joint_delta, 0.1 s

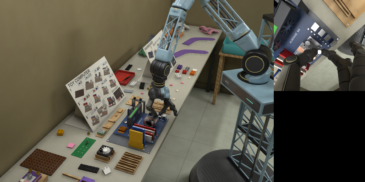R joints 46 42 38 127 -56 30 -141, 550 -120 66, 0 0 -100, -100 4 0, 8, tips 0 -17 175, 30 95 176, 0 15 177, -30 97 175. Torso joints 515. Camera 1098 1171 1015, -27 -82 -50, -95 30 1

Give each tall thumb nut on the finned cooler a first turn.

R502499500500502501501492t500499500i500500500m500499500r500500501
